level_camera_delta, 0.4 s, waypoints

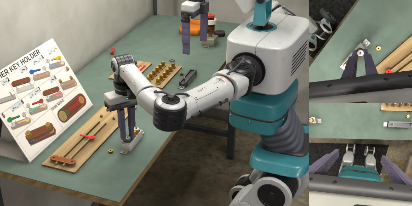R 128 697 1736, 0 100 0, 50 0 86, 128. L -114 910 1468, 0 100 0, -89 0 -46, 19. Base. Camera 963, -1 47 88, 100 3 0

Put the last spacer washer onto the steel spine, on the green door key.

L500500500500500500515 B499500500
